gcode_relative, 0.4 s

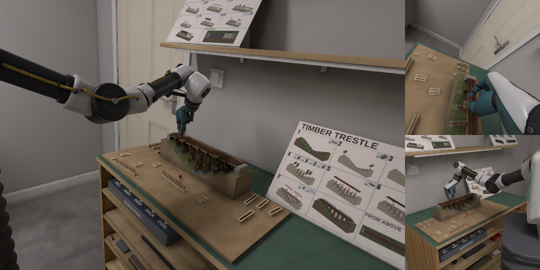R 582 -467 162, 0 1 -100, 79 61 1, 0, tips 15 36 124, 16 57 125, 7 45 62, -10 43 56, -22 42 51. Base. Camera -277 -765 462, 92 22 -32, 27 -96 9

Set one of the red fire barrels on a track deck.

G91 G1 X2.0 Y-5.0 Z-12.6 A0.0 B-0.2 C-0.2 S0.0
